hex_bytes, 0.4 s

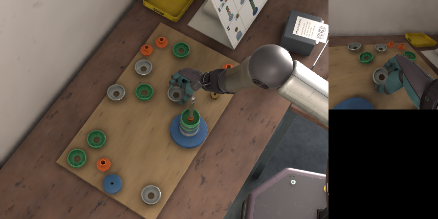R 54 1470 736, -44 86 -23, -47 0 88, 35, tips 15 11 124, 15 78 125, 7 44 70, -10 40 62, -21 39 56. Camera 1500, 1 91 42, 100 -1 0

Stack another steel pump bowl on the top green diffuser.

8717FB730800800800CA68008008008008008008008017DC8017FD7DF80180E7DE
